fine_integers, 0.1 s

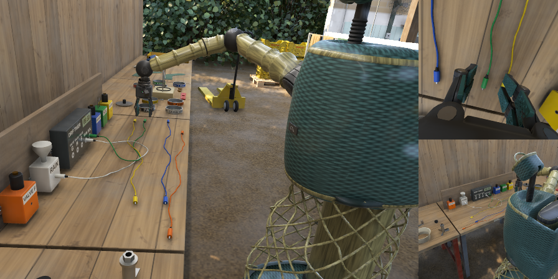R 668 -747 65, 0 -2 -100, 99 -17 0, 56. Base. Camera 705 879 575, -23 -90 -37, -97 21 9
66758,-74731,6549,23882,20176,-165,5603,0,0,0

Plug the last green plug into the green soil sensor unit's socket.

66595,-75162,5619,23813,20191,-219,5603,-7,0,-5
